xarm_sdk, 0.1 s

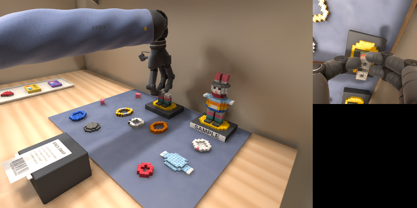R 935 -195 82, 7 -6 -100, 98 18 6, 10, tips 0 -18 159, 15 10 157, -15 19 160. Base. Camera 417 -638 356, 67 60 -43, 68 -74 2
arm.set_servo_cartesian([935.1, -194.9, 81.6, 176.8, 3.9, 100.2])
arm.set_gripper_position(58)
arm.move_thumb(0.0, -18.5, 159.2)
arm.move_index(15.2, 10.3, 157.2)
arm.move_middle(-15.2, 18.6, 160.1)
base.move(0.0, 0.0, 0.0)

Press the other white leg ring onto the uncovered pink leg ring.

arm.set_servo_cartesian([934.7, -194.8, 75.6, 176.8, 3.8, 100.3])
arm.set_gripper_position(0)
arm.move_thumb(0.0, -11.6, 155.0)
arm.move_index(15.2, 10.1, 157.3)
arm.move_middle(-15.2, 7.3, 154.7)
